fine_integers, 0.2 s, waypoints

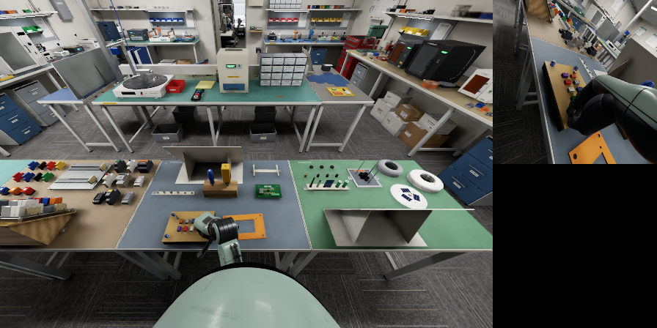R 409 180 62, 1 4 -100, 70 72 4, 4, tips 18 44 149, 31 65 150, 8 69 150, -14 52 68. Base. Head 0 45. Camera 111 0 811, 71 0 -71, 0 -100 0
40866,17955,6247,-11800,-29088,-622,432,1794,4379,14860,3098,6519,15033,795,6922,14995,-1357,5171,6771,0,0,0,14,7854

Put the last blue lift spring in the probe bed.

40861,17954,6204,-11798,-29089,-618,490,1794,4279,14860,3098,6619,15033,795,7022,14995,-1352,5089,6825,-18,0,-1,10,7871
